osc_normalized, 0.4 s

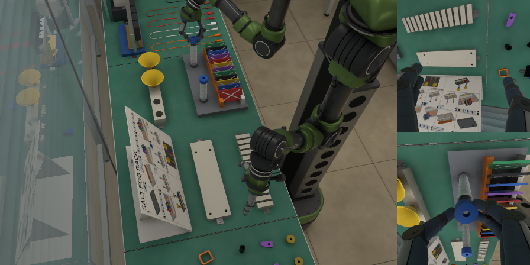R 354 -443 194, 0 21 -98, -100 -2 0, 26, tips 0 -20 144, 12 22 146, -12 23 147. L 366 338 263, 10 -26 -96, 24 94 -23, 126, tips 0 75 145, 12 -74 147, -12 -74 147. Base. Camera 622 785 1299, -13 -55 -83, -97 24 0

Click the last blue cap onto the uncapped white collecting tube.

[-0.001, 0.000, 0.003, 0.000, 0.004, -0.011, 0.83, 0.000, -0.054, 0.042, 0.000, 0.048, 0.024, 0.000, 0.037, 0.018, 0.000, 0.000, 0.000, 0.000, 0.000, 0.000, -1.00, 0.000, 0.000, 0.000, 0.000, 0.000, 0.000, 0.000, 0.000, 0.000, 0.000, 0.000, 0.000]
